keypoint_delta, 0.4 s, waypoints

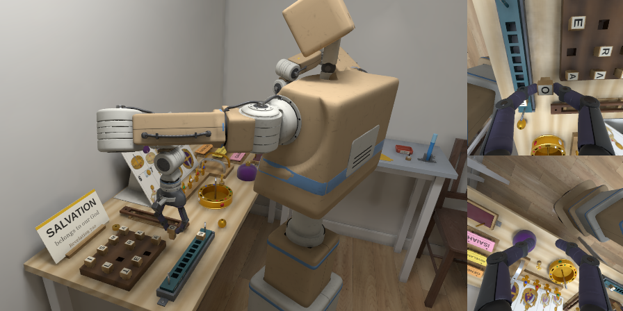R 214 506 1264, 0 100 0, 16 0 -99, 34, tips 0 -26 146, 0 25 147. L -164 620 787, 0 100 0, -94 0 33, 19, tips 0 19 145, 0 -17 146. Base. Camera 725, 2 42 91, 100 -4 0

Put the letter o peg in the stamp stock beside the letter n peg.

R501500501501501496499501505t500500500i500500500 L573507526516501495489501505t500475488i500535481 B500500500
